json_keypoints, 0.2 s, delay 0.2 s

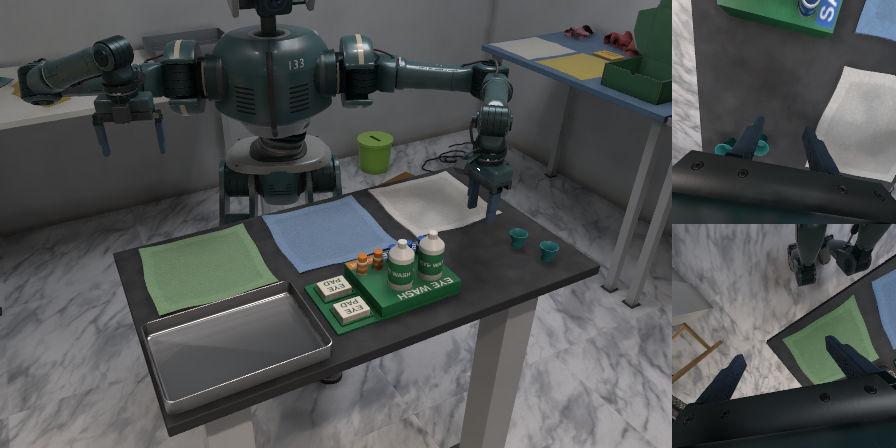R 289 -301 1025, 0 1 -100, 0 100 1, 110. L 418 449 903, 0 0 -100, -94 -35 0, 54. Base. Camera 1494 45 1575, -84 6 -54, 8 100 -1
{"right": {"points": [289.9, -302.4, 1145.3, 289.4, -366.3, 1024.7, 289.4, -236.3, 1025.8]}, "left": {"points": [418.4, 448.0, 1023.2, 383.3, 435.7, 903.3, 452.6, 461.4, 903.1]}, "base": [0.0, 0.0, 0.000]}

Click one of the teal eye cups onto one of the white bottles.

{"left": {"points": [418.6, 516.9, 1010.6, 382.1, 504.2, 890.7, 454.2, 530.9, 890.6]}}
